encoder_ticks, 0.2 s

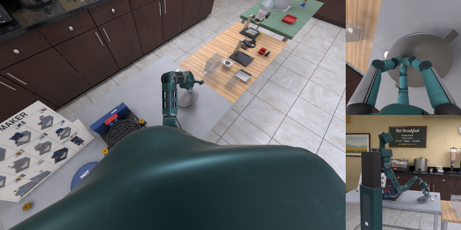R joints 17 23 99 -47 -78 -138, 516 -269 79, 10 -38 -92, -32 86 -39, 0, tips 0 -10 152, 5 3 151, -4 3 152. Torso joints 616. Base. Camera 89 -18 689, 41 -13 -90, -30 -95 0
2244,2313,3179,1509,1155,475,0,0,-10,152,5,3,151,-4,3,152,616,0,0,2048

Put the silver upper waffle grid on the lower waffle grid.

2244,2309,3185,1507,1157,476,44,1,23,127,-27,-19,118,32,-19,113,616,0,0,2048
